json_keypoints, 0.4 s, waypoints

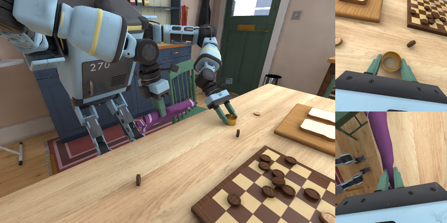R 497 -31 106, 11 18 -98, 99 -13 9, 14. L 630 240 21, 76 -10 -65, -14 -99 -1, 50. Base. Camera 882 -373 388, -63 61 -48, 70 71 -1
{"right": {"points": [483.4, -53.4, 223.7, 479.7, -29.0, 105.0, 513.4, -33.5, 107.9]}, "left": {"points": [539.3, 252.3, 98.8, 625.0, 205.5, 20.8, 634.9, 274.8, 21.5]}, "base": [0.0, 0.0, 0.000]}

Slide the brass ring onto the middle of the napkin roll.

{"right": {"points": [483.9, -53.2, 223.2, 483.2, -29.1, 104.9, 510.2, -32.7, 107.1]}, "left": {"points": [539.4, 252.1, 98.2, 625.8, 210.3, 20.1, 634.3, 270.0, 20.8]}, "base": [0.1, -0.1, 0.000]}
